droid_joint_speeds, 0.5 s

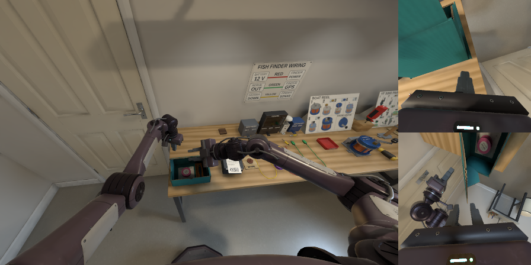R joints 40 52 -56 114 -38 -6 18, 495 -18 290, 36 77 -53, -83 -1 -56, 26. L joints 51 -7 -9 37 -36 -86 24, 652 77 155, 2 1 -100, 40 92 1, 0. Torso joints 889. Base. Camera 138 -12 783, 71 -8 -70, -12 -99 0

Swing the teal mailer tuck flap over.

[0.01, -0.01, 0.00, -0.02, 0.00, 0.00, -0.01, 0.77, 0.00, 0.01, 0.00, 0.00, 0.00, 0.00, 0.00, 1.00, 0.000, 0.000, 0.000, 0.000]
